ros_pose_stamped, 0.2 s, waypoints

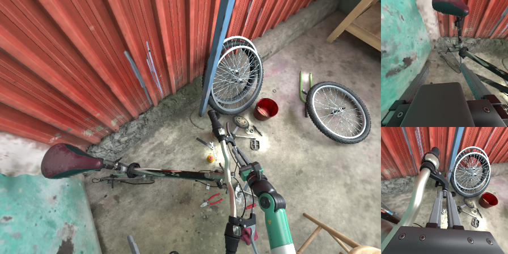R 308 -272 639, 85 -11 -52, -13 -99 0, 10. L 163 279 674, 68 33 -66, 44 -90 0, 80. Base. Camera 251 -23 1326, 33 -15 -93, -41 -91 0
right_pose: {position: {x: 0.3082, y: -0.2718, z: 0.6392}, orientation: {x: 0.870, y: -0.055, z: 0.489, w: 0.033}}
right_gripper: {position: 0.0096}
left_pose: {position: {x: 0.1628, y: 0.2792, z: 0.6744}, orientation: {x: -0.888, y: -0.203, z: -0.402, w: 0.093}}
left_gripper: {position: 0.0800}
base: {forward: 0.0000, left: 0.0000, turn_left: 0.000}

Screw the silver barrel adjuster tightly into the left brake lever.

right_pose: {position: {x: 0.3095, y: -0.2721, z: 0.6378}, orientation: {x: 0.857, y: -0.131, z: 0.492, w: -0.077}}
right_gripper: {position: 0.0066}
left_pose: {position: {x: 0.1635, y: 0.2792, z: 0.6741}, orientation: {x: -0.888, y: -0.203, z: -0.402, w: 0.093}}
base: {forward: -0.0001, left: -0.0001, turn_left: 0.000}
